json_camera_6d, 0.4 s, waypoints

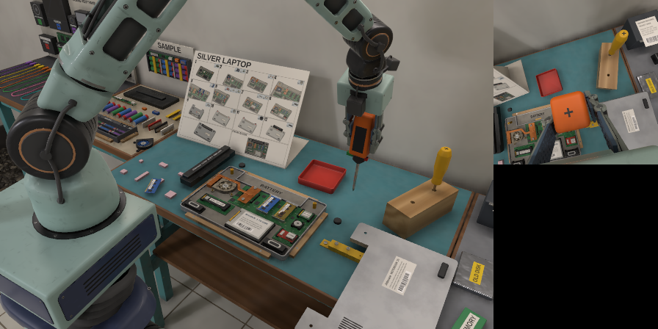R 267 -56 918, 20 61 77, 81 34 -48, 41. Base. Camera 709, -2 -83 -56
{"arm": {"position": [0.267, -0.056, 0.918], "rotation": [0.551, -0.715, 0.430, 0.811, 0.338, -0.477], "gripper": 0.041}, "base": [0.000, 0.000, 0.000]}

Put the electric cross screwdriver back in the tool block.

{"arm": {"position": [0.410, -0.044, 0.894], "rotation": [0.769, -0.593, 0.238, 0.569, 0.468, -0.676], "gripper": 0.032}, "base": [0.000, 0.000, 0.000]}
